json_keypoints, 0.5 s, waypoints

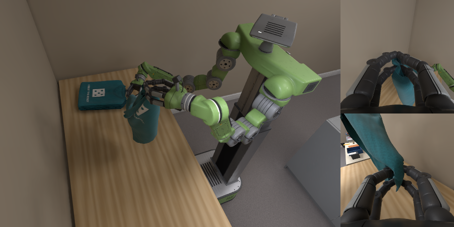R 642 -259 1121, 58 78 -23, 80 -60 0, 1, tips 18 -7 147, 18 10 148, -18 8 148, -18 -8 148. L 667 127 1555, 57 -81 -16, -82 -58 0, 0, tips 18 3 146, 18 -6 148, -18 -5 146, -18 12 148. Base. Camera 867 707 2100, -31 -60 -74, -92 37 8
{"right": {"points": [572.1, -353.2, 1148.8, 633.3, -253.2, 1120.9, 650.2, -265.7, 1121.0], "thumb": [18.3, -6.6, 147.4], "index": [18.4, 10.4, 147.7], "middle": [-18.4, 7.6, 147.8], "ring": [-18.4, -8.1, 148.1]}, "left": {"points": [599.2, 224.0, 1574.4, 659.3, 121.6, 1554.9, 675.6, 133.1, 1554.8], "thumb": [18.4, 3.4, 146.4], "index": [18.4, -5.6, 148.3], "middle": [-18.4, -5.2, 146.3], "ring": [-18.4, 11.5, 148.2]}, "base": [0.0, 0.0, 0.000]}

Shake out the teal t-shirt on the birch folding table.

{"right": {"points": [582.4, -359.5, 1227.2, 658.8, -271.7, 1196.5, 672.7, -286.0, 1196.5], "thumb": [18.5, 21.2, 130.4], "index": [18.4, -29.3, 122.0], "middle": [-18.4, -31.6, 120.7], "ring": [-18.4, 31.1, 121.0]}, "left": {"points": [599.0, 283.9, 1539.8, 675.2, 194.1, 1514.7, 689.3, 208.4, 1514.6], "thumb": [18.4, -21.6, 130.4], "index": [18.4, 34.1, 119.6], "middle": [-18.4, 30.9, 121.2], "ring": [-18.4, -28.9, 121.7]}, "base": [0.0, 0.1, 0.000]}
